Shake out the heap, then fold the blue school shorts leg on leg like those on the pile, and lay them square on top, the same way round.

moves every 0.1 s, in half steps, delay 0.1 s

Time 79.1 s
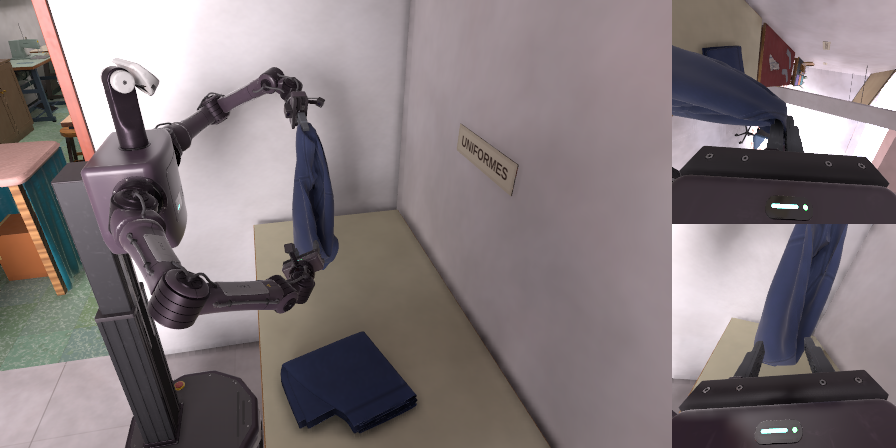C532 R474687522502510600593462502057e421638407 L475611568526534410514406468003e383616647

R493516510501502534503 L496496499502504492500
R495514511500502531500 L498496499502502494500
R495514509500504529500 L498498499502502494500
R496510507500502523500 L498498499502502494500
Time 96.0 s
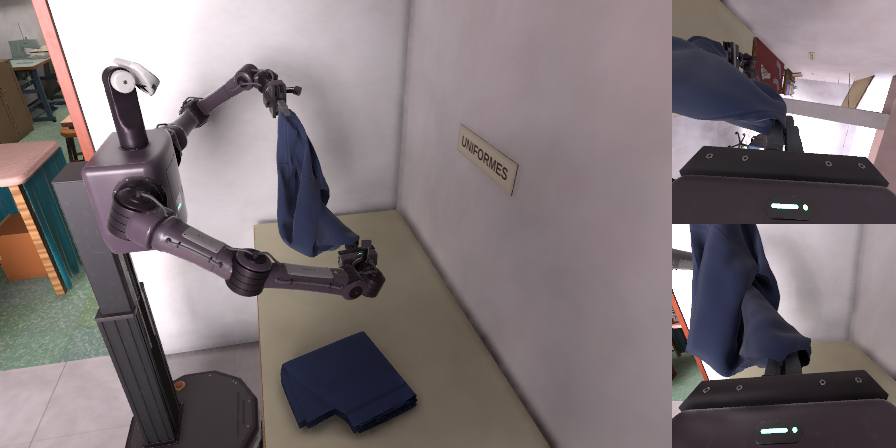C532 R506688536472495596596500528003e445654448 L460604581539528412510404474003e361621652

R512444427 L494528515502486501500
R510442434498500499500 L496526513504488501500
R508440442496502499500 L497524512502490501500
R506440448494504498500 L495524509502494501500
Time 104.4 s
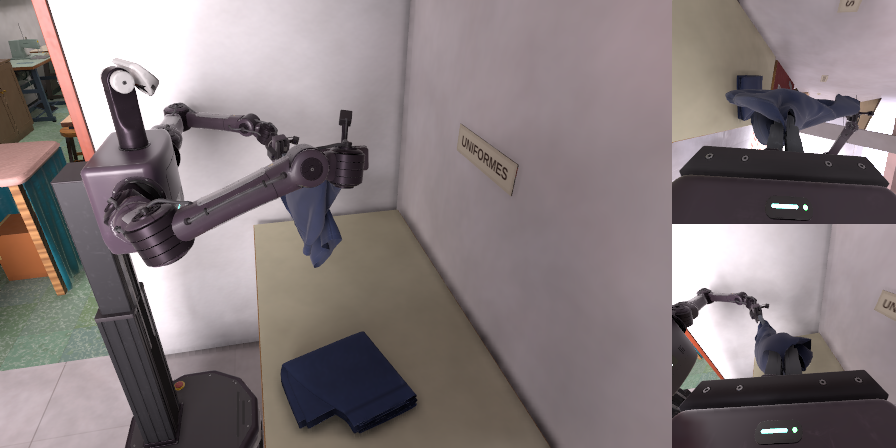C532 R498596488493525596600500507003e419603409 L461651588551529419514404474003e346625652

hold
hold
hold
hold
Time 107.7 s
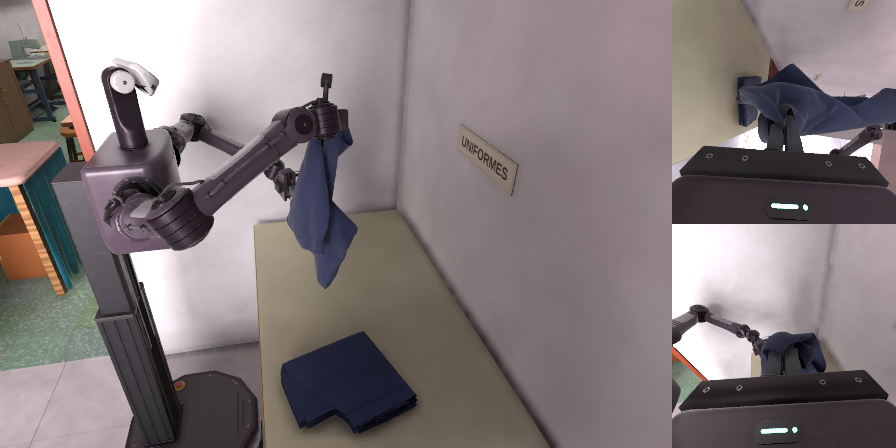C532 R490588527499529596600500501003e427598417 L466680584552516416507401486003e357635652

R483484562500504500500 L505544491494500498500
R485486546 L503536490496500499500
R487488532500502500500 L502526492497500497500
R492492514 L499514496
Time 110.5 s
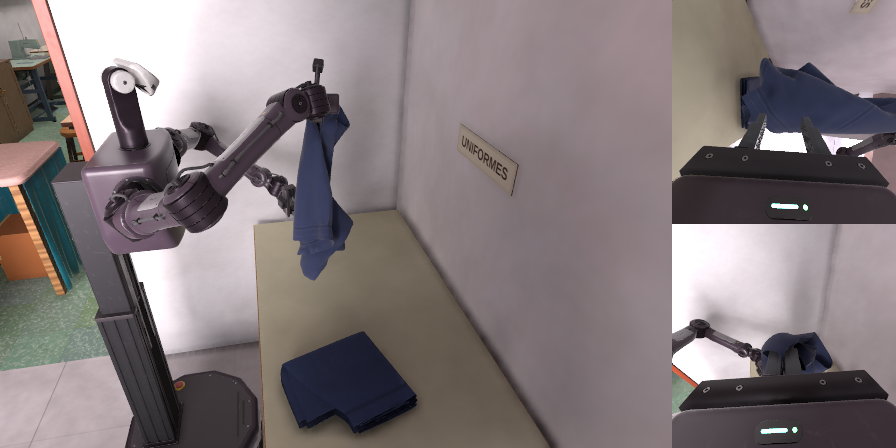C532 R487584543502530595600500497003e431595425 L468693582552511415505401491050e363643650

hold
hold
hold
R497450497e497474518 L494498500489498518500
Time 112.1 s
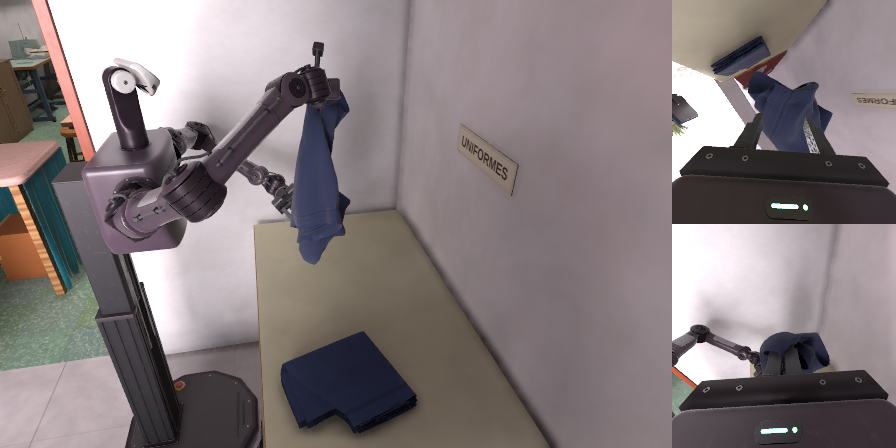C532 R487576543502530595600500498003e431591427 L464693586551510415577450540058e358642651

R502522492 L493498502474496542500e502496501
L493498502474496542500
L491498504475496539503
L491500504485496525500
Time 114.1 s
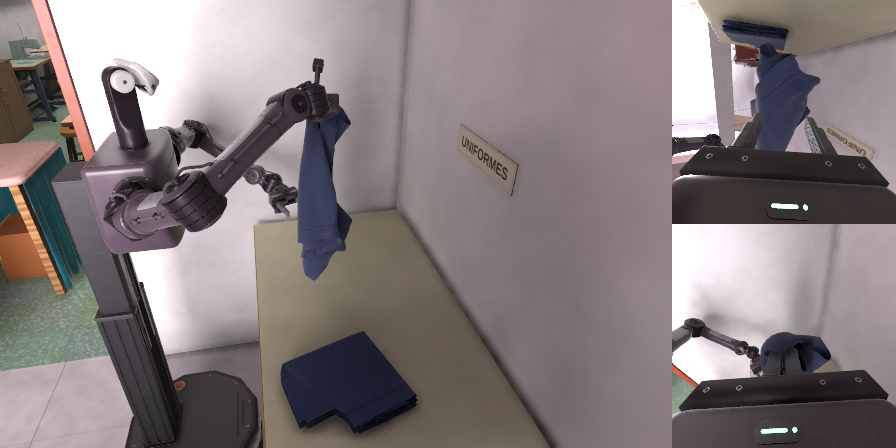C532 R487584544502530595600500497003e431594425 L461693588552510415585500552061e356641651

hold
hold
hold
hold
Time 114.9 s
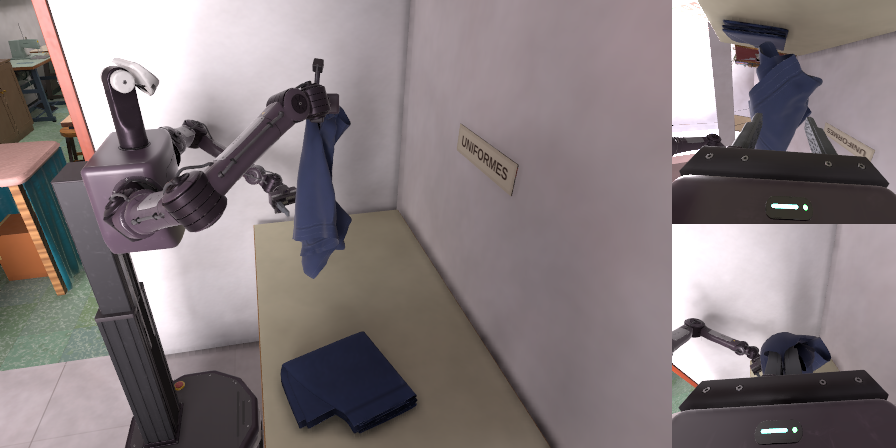C532 R487584544502530595600500497003e431594425 L461693588552510415585500552061e356641651

hold
hold
hold
hold
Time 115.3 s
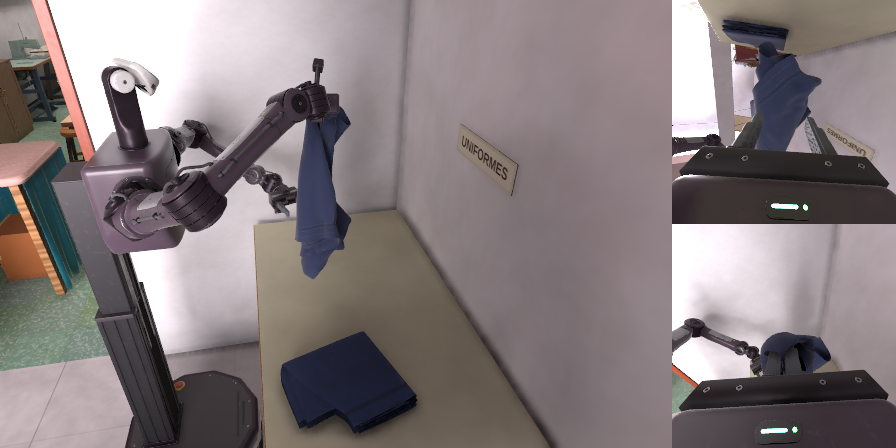C532 R487584544502530595600500497003e431594425 L461693588552510415585500552061e356641651

hold
hold
hold
hold
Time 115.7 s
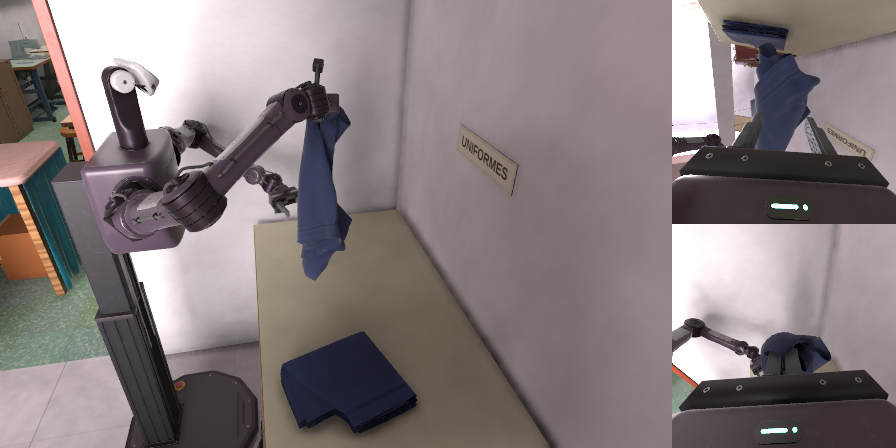C532 R487584544502530595600500497003e431594425 L461693588552510415585500552061e356641651

hold
hold
hold
hold
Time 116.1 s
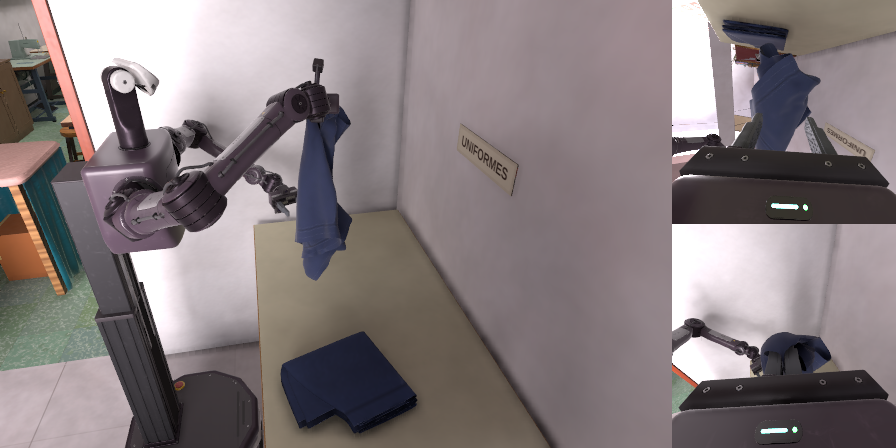C532 R487584544502530595600500497003e431594425 L461693588552510415585500552061e356641651

hold
hold
hold
hold
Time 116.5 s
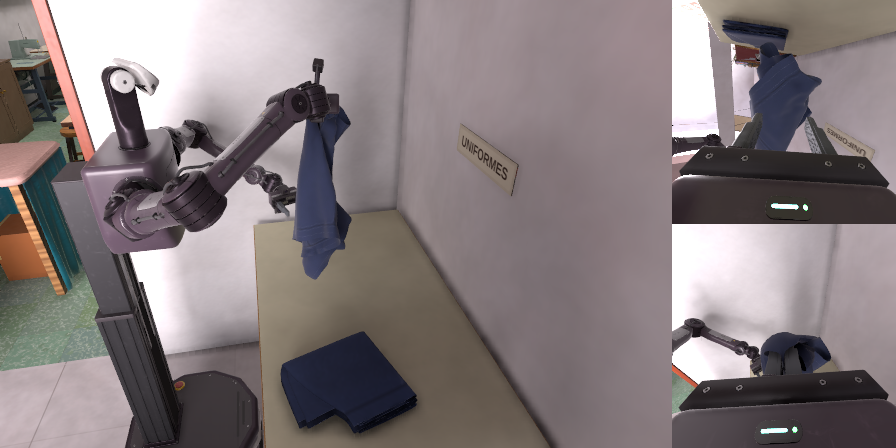C532 R487584544502530595600500497003e431594425 L461693588552510415585500552061e356641651

hold
hold
hold
hold
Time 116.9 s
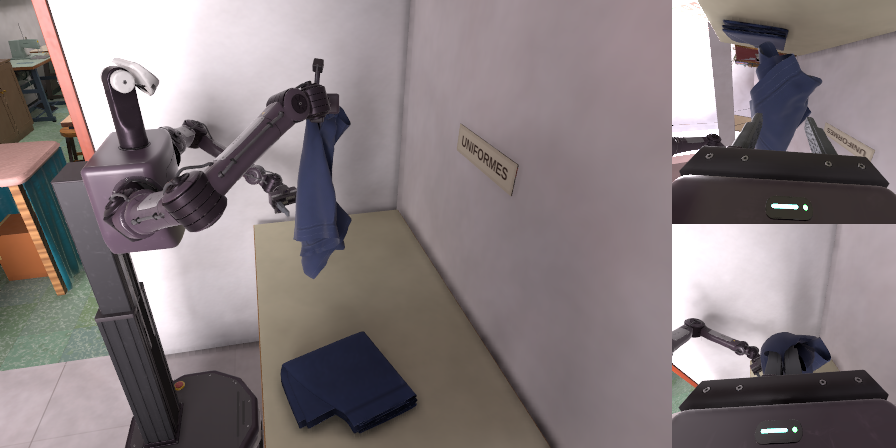C532 R487584544502530595600500497003e431594425 L461693588552510415585500552061e356641651

hold
hold
hold
hold
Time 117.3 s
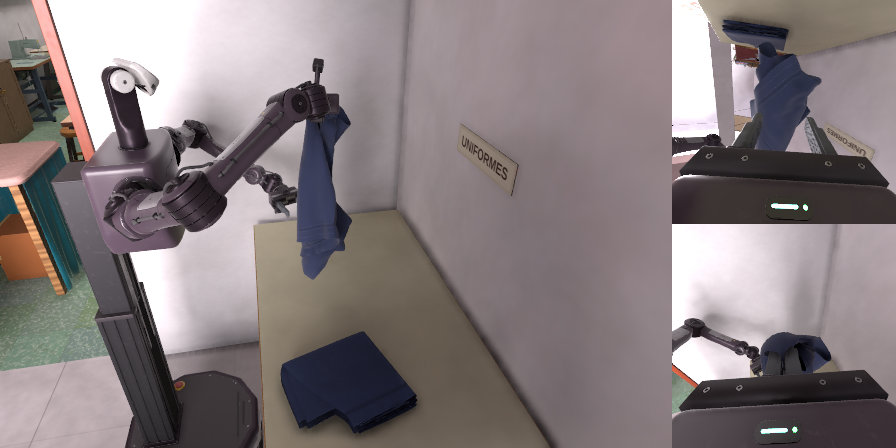C532 R487584544502530595600500497003e431594425 L461693588552510415585500552061e356641651

hold
hold
hold
hold
hold
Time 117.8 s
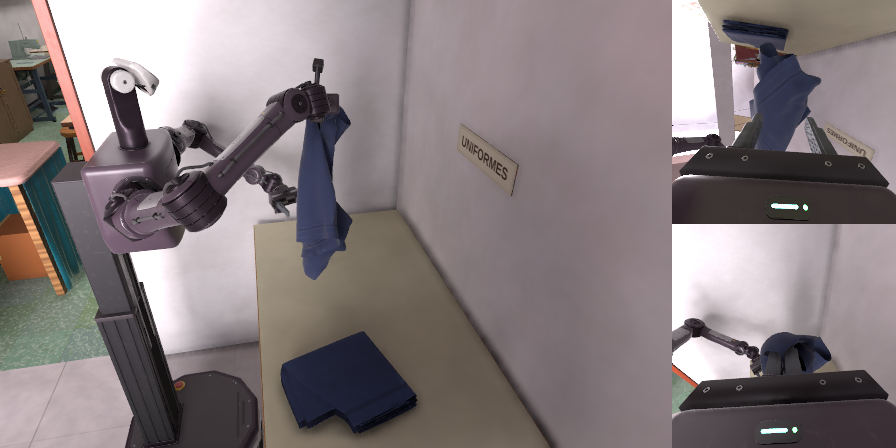C532 R487584544502530595600500497003e431594425 L461693588552510415585500552061e356641651

hold
hold
hold
hold
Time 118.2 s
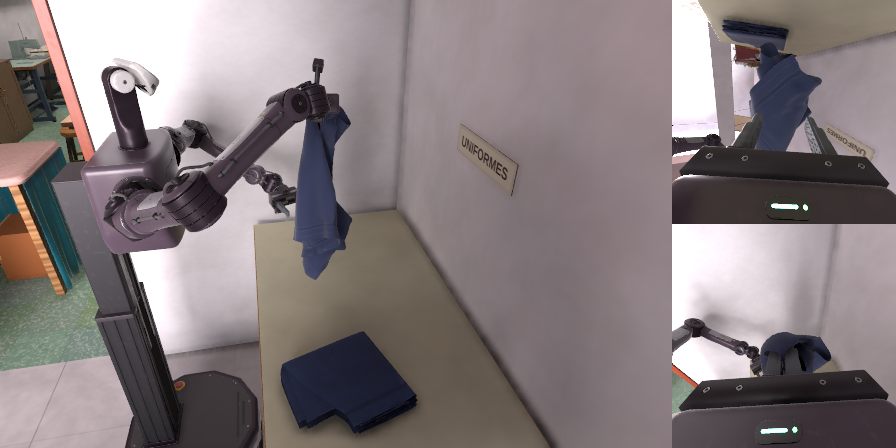C532 R487584544502530595600500497003e431594425 L461693588552510415585500552061e356641651

hold
hold
hold
hold
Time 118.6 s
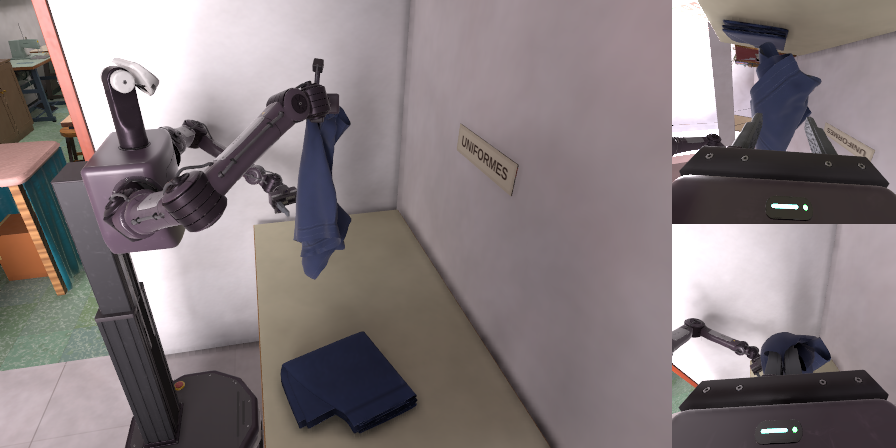C532 R487584544502530595600500497003e431594425 L461693588552510415585500552061e356641651

hold
hold
hold
hold
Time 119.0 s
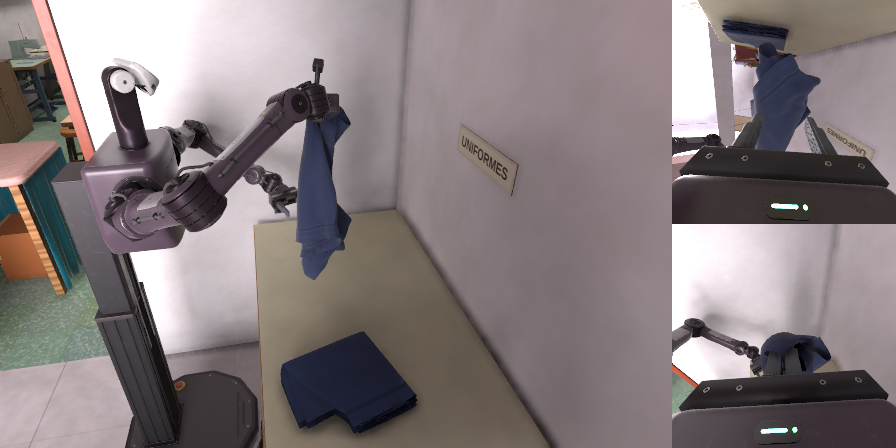C532 R487584544502530595600500497003e431594425 L461693588552510415585500552061e356641651

hold
hold
hold
hold
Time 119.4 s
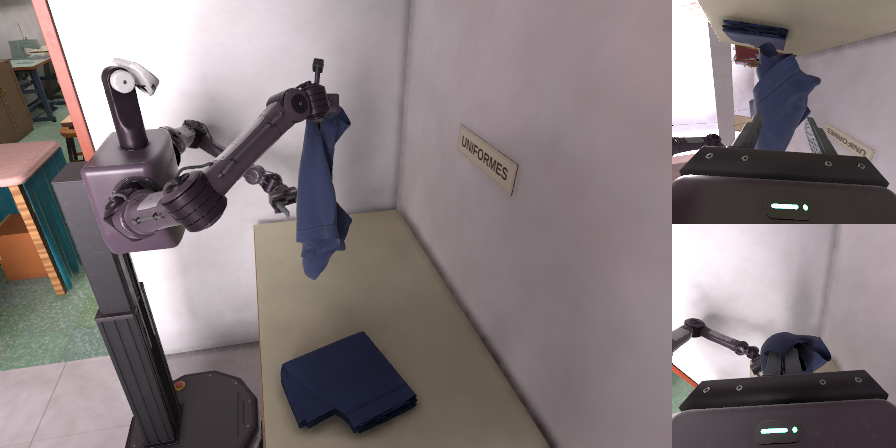C532 R487584544502530595600500497003e431594425 L461693588552510415585500552061e356641651

L499498498501502498500
L497500497502502492500
R497496497502498499500 L495502496506502487500
R497496497502494499500 L495504496510504480500
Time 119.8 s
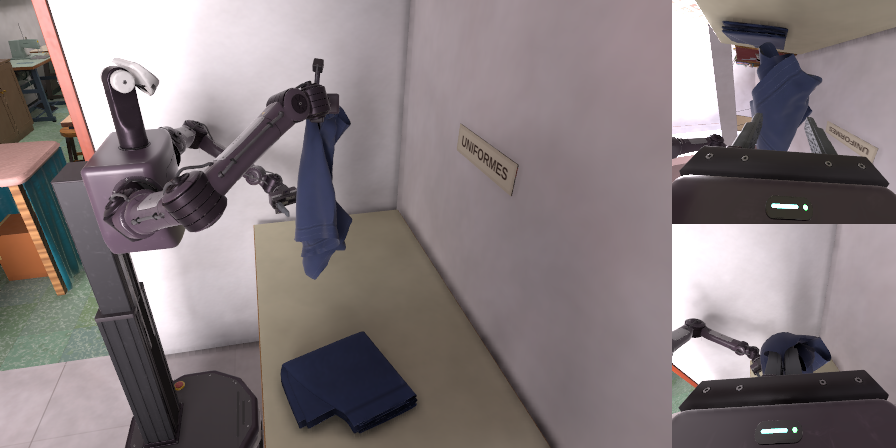C532 R487584544502530595600500498003e431594425 L461693588551509415586496551061e357641651

R495496496500494500500 L495506496513506475500
R494496498500494500500 L495508496516506471500
R494494498500492500500 L494508498517508469500
R495494496502492501500 L492508498517508469500
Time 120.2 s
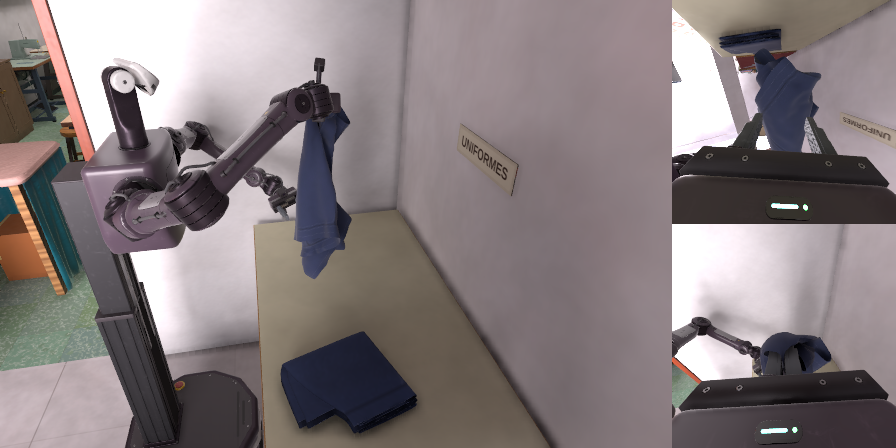C532 R486584544498530595600500503003e432594425 L461695588549508413585474546061e357642651

R495496496502492501500 L493508496516508467500
R495496496500492500500 L495508496516506467500
R495494496500492500500 L495506496517506469500
R495496496500492500500 L492508498517508469500
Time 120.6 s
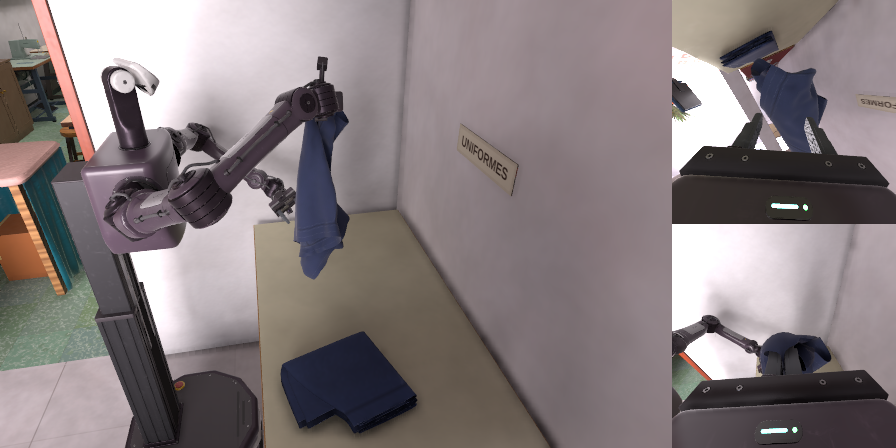C532 R486583544492530595600500509003e433594427 L460697588546507412577448537061e359643650

R495496496502492501500 L494508498517508468500
R495496496502492501500 L495508496515506469500
R495494496501492498500 L495508496515508469500
R493494496501492498500 L495508496517508468500
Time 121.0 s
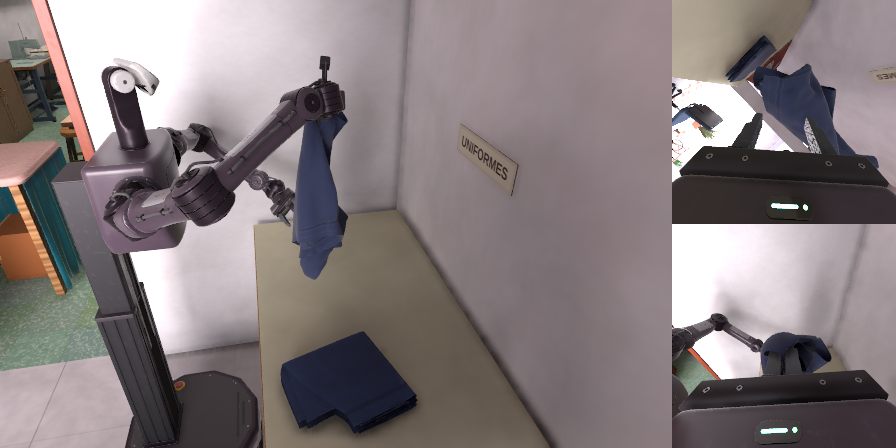C532 R485583543486530594599500515003e434594429 L459699587543507410564427525061e361644650

R493494496502492501500 L495508496517506469500
R495496496502492501500 L495506496517506469500
R495496496500492500500 L495508496517508469500
R495496496500492500500 L496508499516508467500
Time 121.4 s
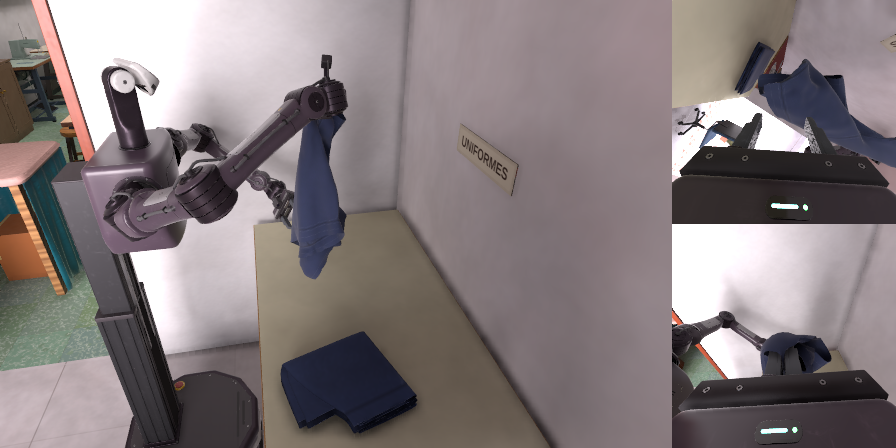C532 R485582543480530593598499521003e435594431 L458701587540509409545411511061e362644650

R495494496500492500500 L496508499516508467500
R495496496500492500500 L497506497513506468500
R493494496502492501500 L497506495511506468500
R493494496502492501500 L497506495512506466500
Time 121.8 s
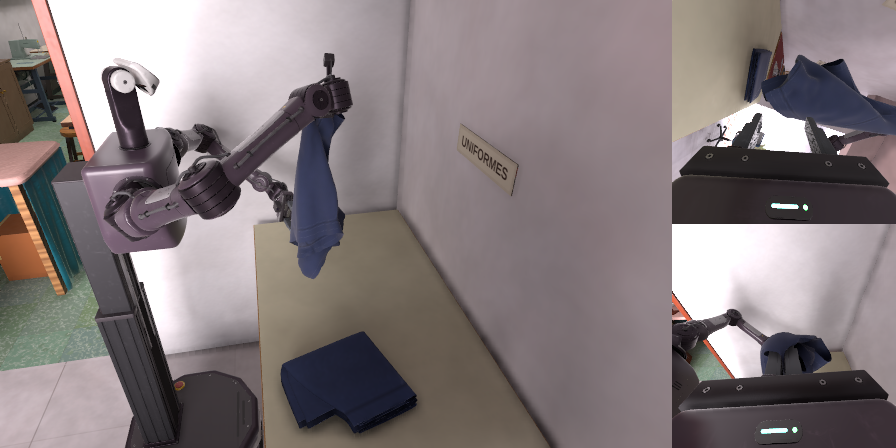C532 R484581543474530592596500528003e436593433 L458703587537508407518402498061e365645650

R493494496500492500500 L497506495510508465503
R493496496500490500500 L497506495510508465500
R493496496502490501500 L497506495510506465504
R493496496502492501500 L499506496510506465500
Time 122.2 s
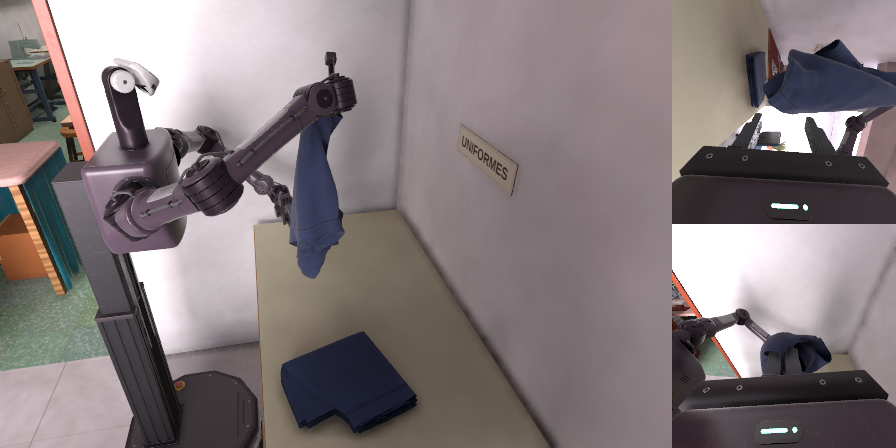C532 R483581543468530590594500533003e437592435 L458705587534506406495401491065e367646649

R491494495500492500500 L498506493509508467500
R491494495500490500500 L498504491510508465500
R491494495502490501500 L498506493510506465500
R491496495502492501500 L496506493510506465500
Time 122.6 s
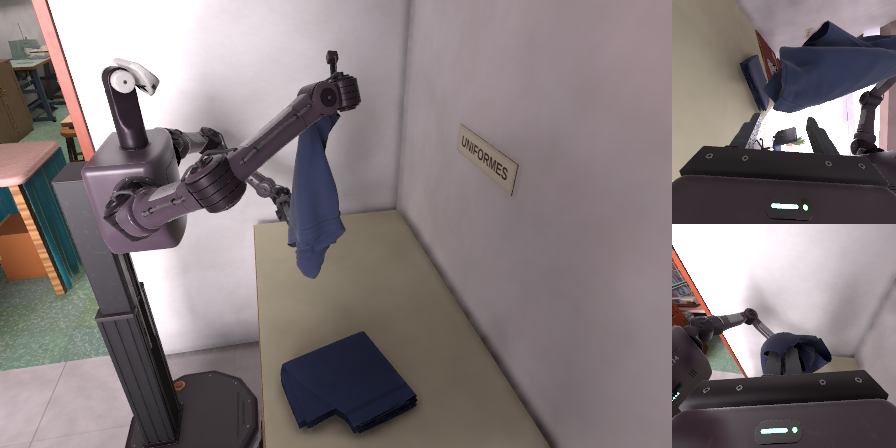C532 R482580543462530588592500540003e438592438 L458707586530505405468406485065e370647648

R491496495500492500500 L498506493512506466504
R491494493500490500500 L498504491510506465500
R491494493500490500500 L496506491509508467500
R491496495500492500500 L496506491509506469500
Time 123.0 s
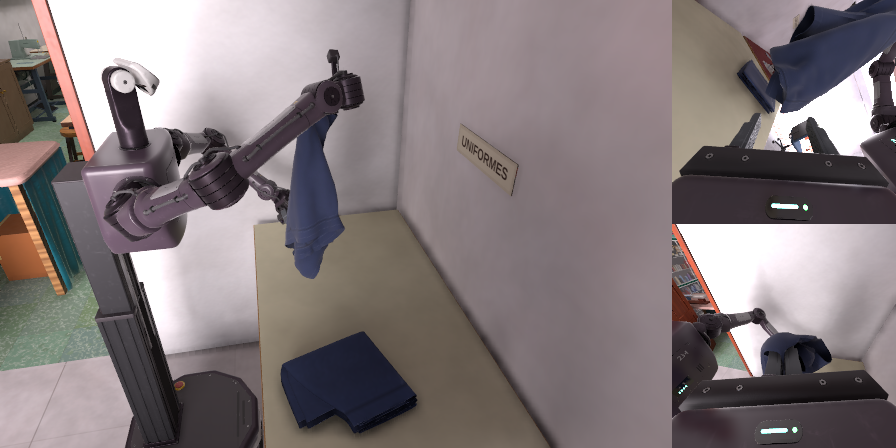C532 R481580542456530585589500546003e439592440 L458708584526504404444420481065e373648647

R491496495502494501500 L498504493508506471505
R493496496502494501500 L498504493506506477500
L500500494505504483500
R495496496500498500500
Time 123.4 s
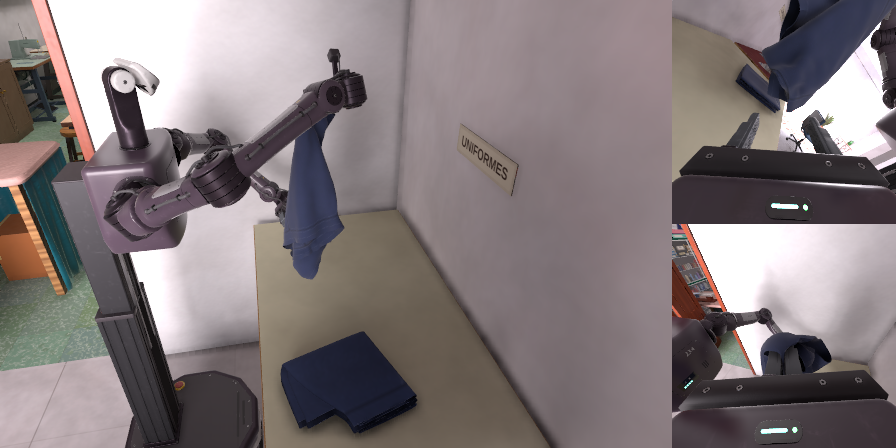C532 R480579542452530583587500550003e440591442 L458710583523504403428434480070e377648646

hold
hold
hold
L497498497501500498500
hold
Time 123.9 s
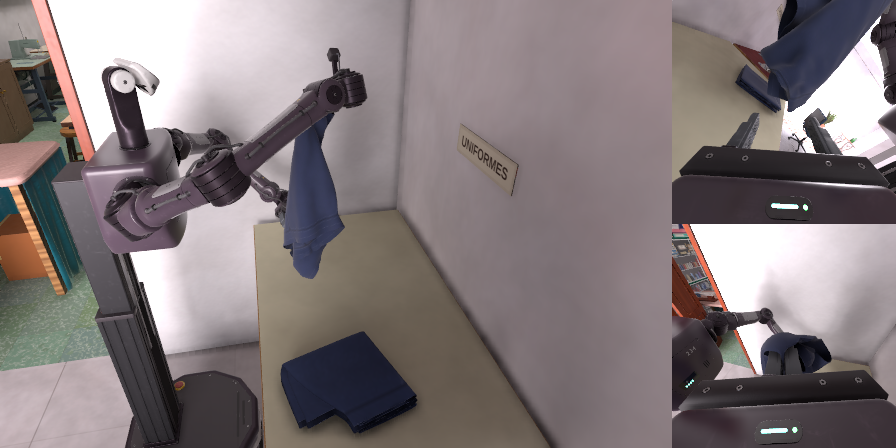C532 R480579542452530582586500550003e440591442 L458710583523504403427435480070e377648646

hold
L498498499
hold
hold
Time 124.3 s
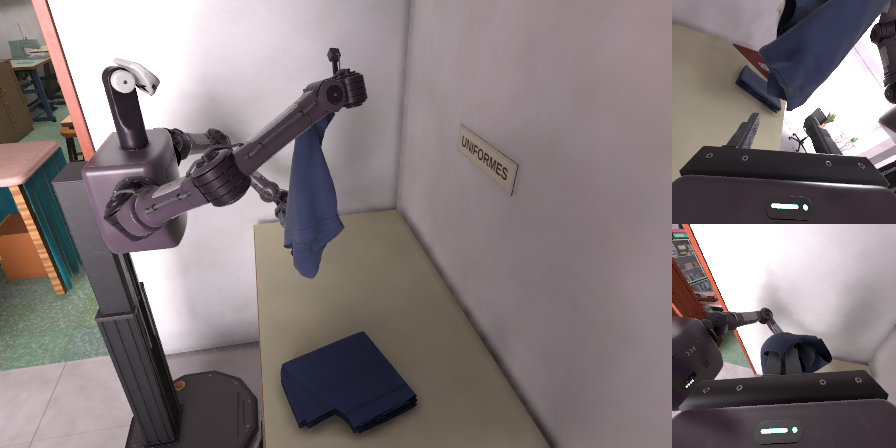C532 R480579542452530582586500550003e440591443 L458710583523504403426436480070e377648646

hold
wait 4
L497500489500498500500
L496502478496498499500
L496502470494498498500
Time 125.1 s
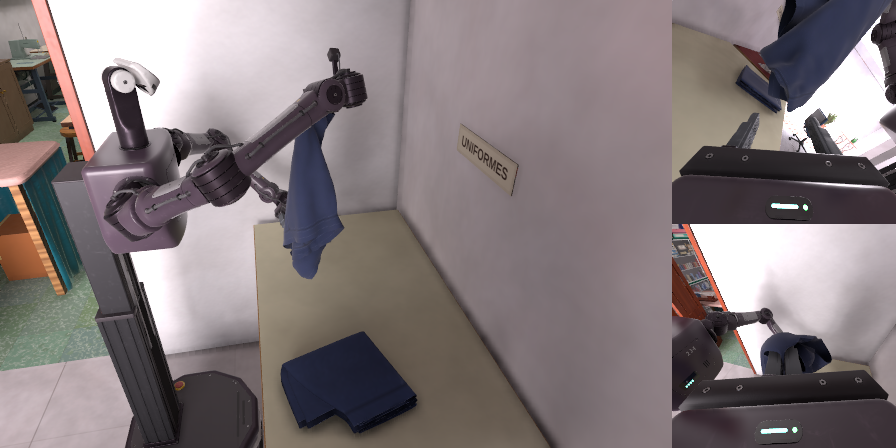C532 R480579542452530582586500550003e440591443 L457710582523504403426436480070e377648646

L498502464492496498500e513520489
L499502458490496499500e514524487
L500502456490496499500
R497498497 L500500454490496497500
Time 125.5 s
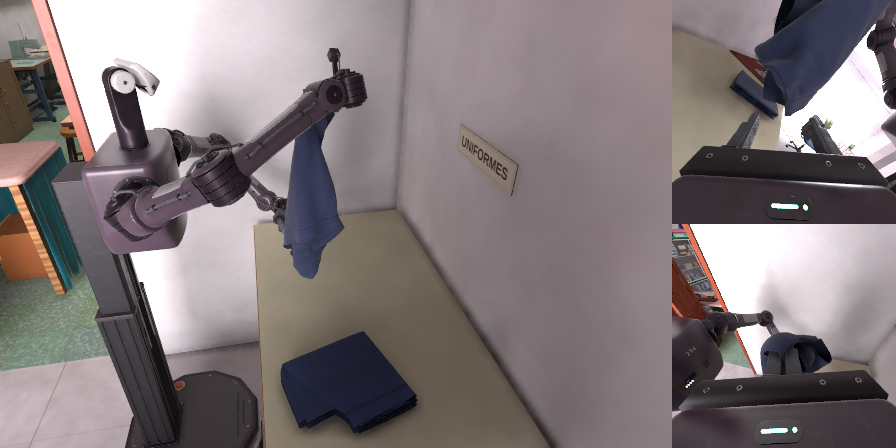C532 R480579542452530582586500550003e440591443 L458711574526497403426435482070e378652644

L502498455490496497500
L502498455490498497500
L506498458492498498500
L508496457496498499500
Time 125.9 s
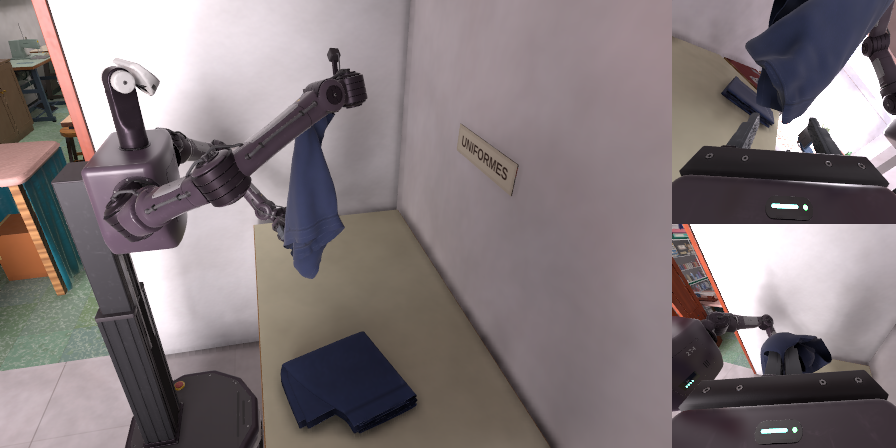C532 R480579542452530582586500550003e440591443 L458711564527490404425435486070e380658641

L508494457
L509494461
L508494465
L506494471
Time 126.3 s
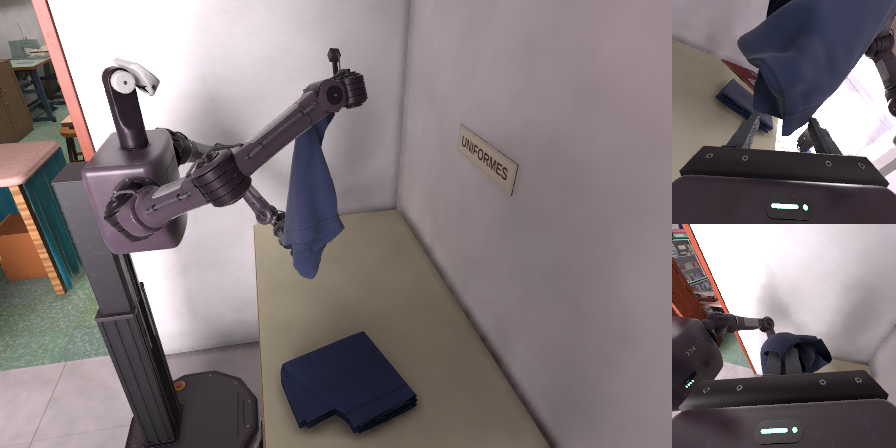C532 R480579542452530582586500550003e440591443 L461710555528488405425435486070e383660639

L506494479
L501496488
hold
hold
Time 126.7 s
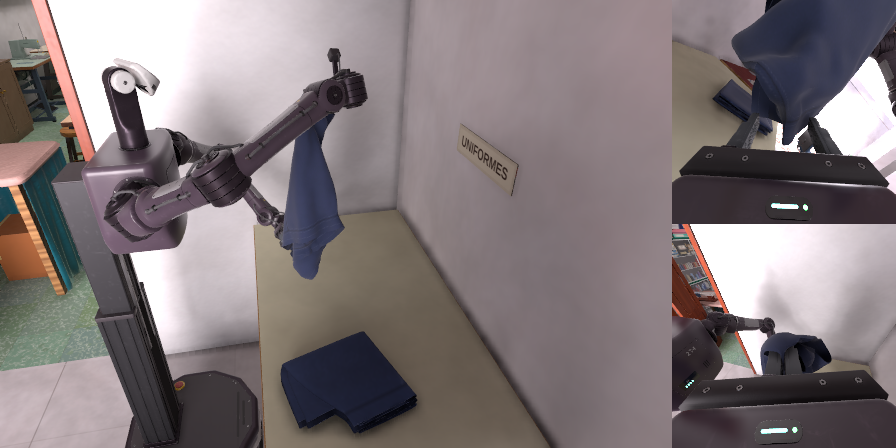C532 R480579542452530582586500550003e440591443 L462710552528488405425435486070e384661638

hold
L498498499
hold
hold
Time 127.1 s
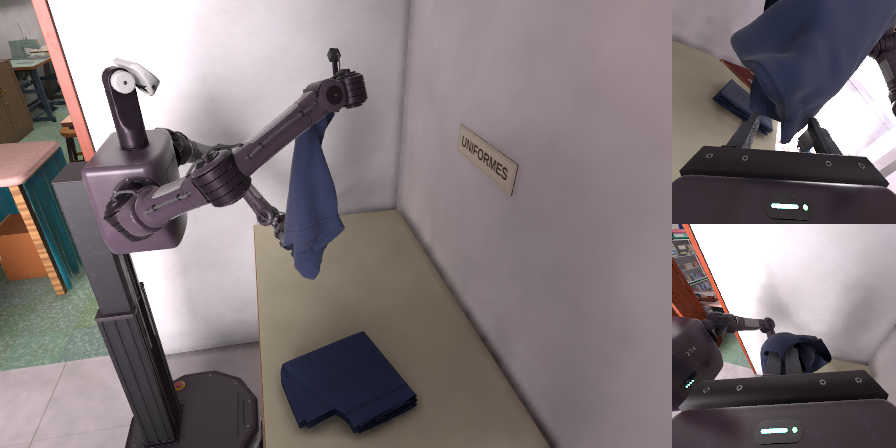C532 R480579542452530582586500550003e440591443 L462710552528489405425435486070e384661638

hold
hold
hold
hold
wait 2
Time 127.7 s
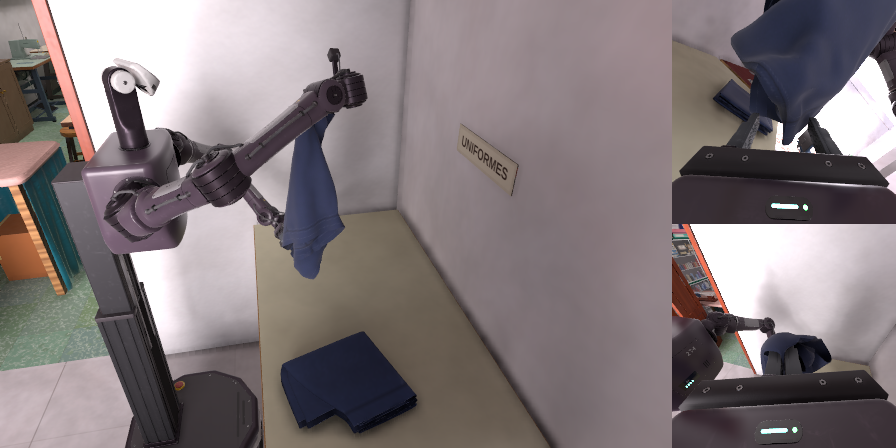C532 R480579542452530582586500550003e440591443 L462710552528489405425435486070e384661638

hold
hold
hold
hold
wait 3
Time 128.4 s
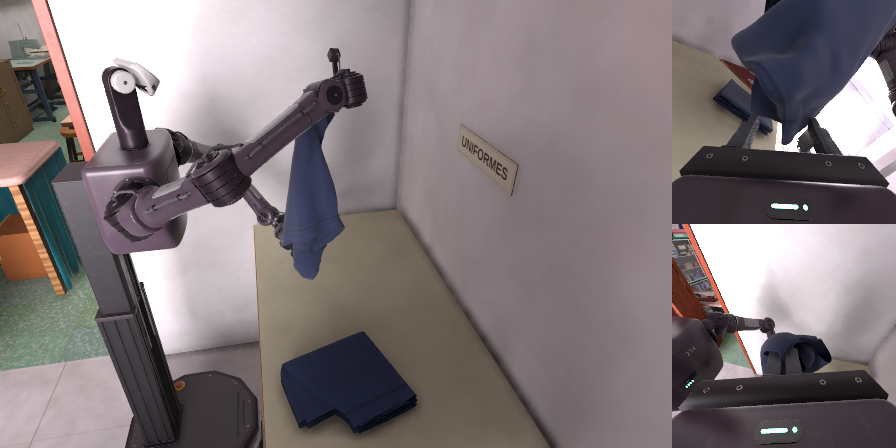C532 R480579542452530582586500550003e440591443 L462710552528489405425435486070e384661638

hold
hold
hold
L497496497500500500465
L495492495500500500460
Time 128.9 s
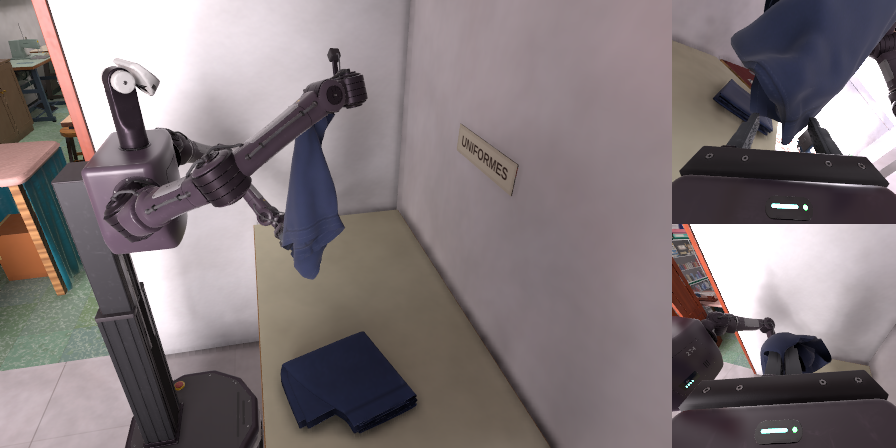C532 R480579542452530582586500550003e440591443 L462710552528489405425435486070e384661638

L495492495500500500460
L497494495500500500460
L497496495500500500460
L497496497500500500463
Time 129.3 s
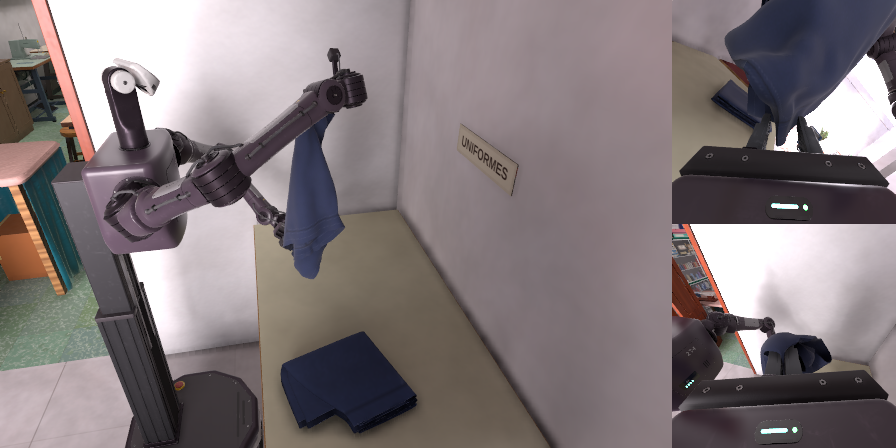C532 R480579542452530582586500550003e440591443 L462708551528488405426435486030e384660638

hold
L498498499
hold
hold
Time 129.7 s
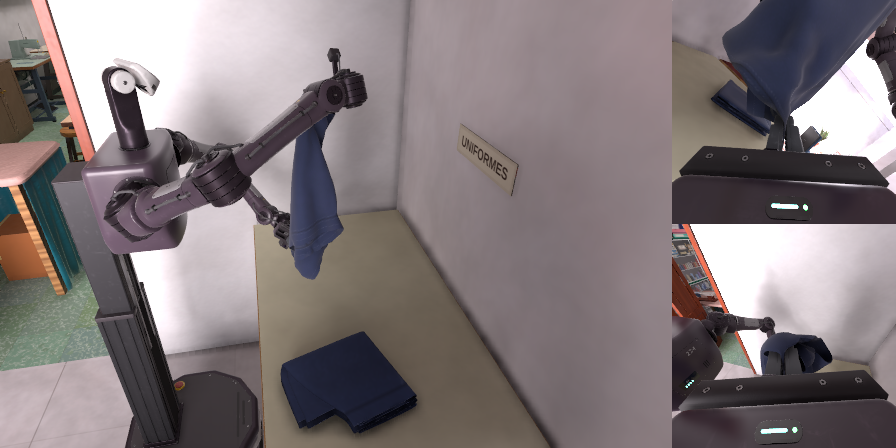C532 R480579542452530582586500550003e440591443 L462708551528489405426435486003e384660638

hold
hold
hold
hold
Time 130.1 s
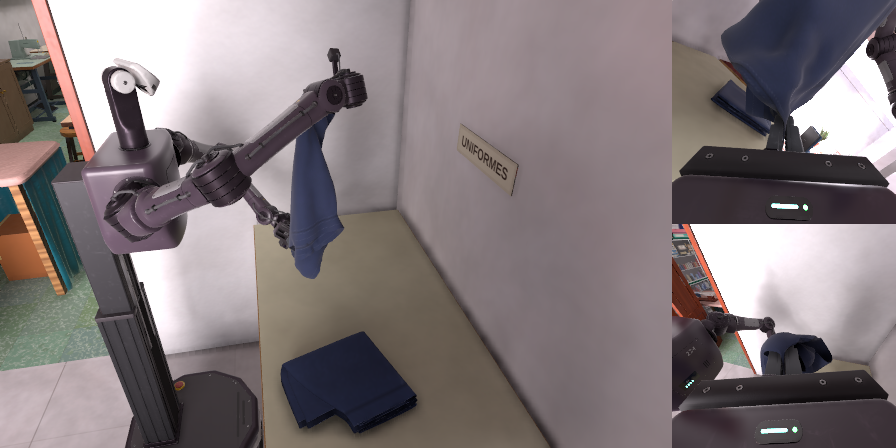C532 R480579542452530582586500550003e440591443 L462708551528488405426435486003e384660638

hold
hold
R510498494500504500500 L508482517501498502500
R523500492500508500500 L521464537502498509500
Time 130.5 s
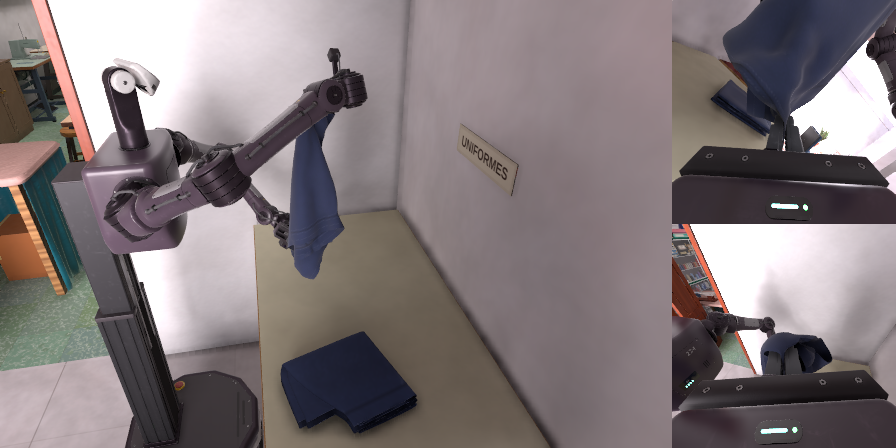C532 R480579542452530583587500550003e440591443 L462708551528489405426434486003e384660638

R534502491500512500500 L533450559504496514500
R542504491500516500500 L540444572505494518500
R547508488498520499500 L542444578505494520500
R544512485498522499500 L540448580505494520500
